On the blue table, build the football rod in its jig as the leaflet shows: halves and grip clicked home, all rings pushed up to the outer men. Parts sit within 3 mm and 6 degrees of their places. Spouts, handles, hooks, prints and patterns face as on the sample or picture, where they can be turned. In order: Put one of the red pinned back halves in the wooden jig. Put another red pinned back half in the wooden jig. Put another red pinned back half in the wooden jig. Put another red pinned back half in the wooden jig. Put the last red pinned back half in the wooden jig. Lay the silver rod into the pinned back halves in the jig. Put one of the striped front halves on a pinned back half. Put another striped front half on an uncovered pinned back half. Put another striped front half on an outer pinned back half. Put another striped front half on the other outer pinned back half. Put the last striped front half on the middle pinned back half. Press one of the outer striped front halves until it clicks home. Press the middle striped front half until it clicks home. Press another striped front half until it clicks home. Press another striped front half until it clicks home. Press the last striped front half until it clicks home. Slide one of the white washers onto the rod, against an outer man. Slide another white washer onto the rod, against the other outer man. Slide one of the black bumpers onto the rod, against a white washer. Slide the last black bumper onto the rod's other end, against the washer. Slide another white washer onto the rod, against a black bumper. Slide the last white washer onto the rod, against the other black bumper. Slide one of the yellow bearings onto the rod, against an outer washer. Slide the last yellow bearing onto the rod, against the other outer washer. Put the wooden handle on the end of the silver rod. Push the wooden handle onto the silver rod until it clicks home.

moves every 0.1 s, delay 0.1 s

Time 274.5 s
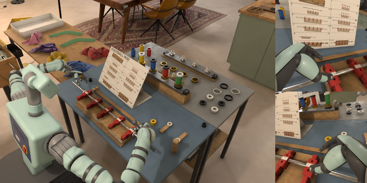C539 R501744470439560551572517567029t512511605i512567605m505537563e481723364 L405744572545562436428482433029t512489604i512433605m505463562e299722560

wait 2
Lt500502501i501497501m500501504
Lt500508501i503490501m499496519
R499499499 Lt500516500i504483500m499479536
Lt500518498i505483498m500459536
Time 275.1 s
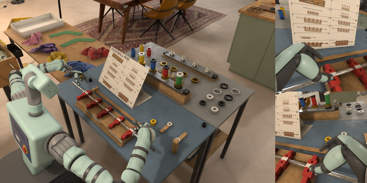C539 R501744470439560551572517567029t512511605i512567605m505537562e481723364 L405743572545562436428482433033t512492605i513429606m505464568e299722560

Lt500514498i505488498m501458524
Lm501467507
Lm501481501
hold
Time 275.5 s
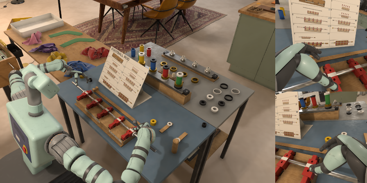C539 R501744470439560551572517567029t512511605i512567605m505537562e481724364 L405743572545562436428482433081t512510603i519411604m505421605e299722560

Lm500495500
Rt500498500i501503500m500500503
Rt500492501i503510501m499504519
Rt500484500i504516500m499520536
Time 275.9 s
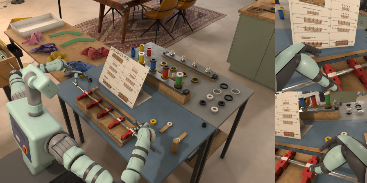C539 R501744470439560551572517567030t512510605i513569606m505537564e481724364 L405743572545562436428482433081t512510603i520411604m505411605e299722560

Rt501482498i504515499m500546537
Rt501486498i502512498m501545524
Ri504507499m501534508
Rm501517500
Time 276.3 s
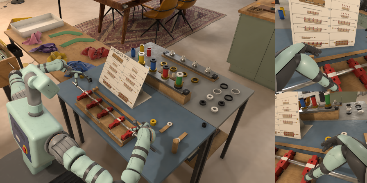C539 R501744470439560551572517567079t513492604i517587605m505579605e481724364 L405743572545562436428482433081t512510603i520411604m505410605e299722560

hold
Rm500503500
B506500500
B519500500
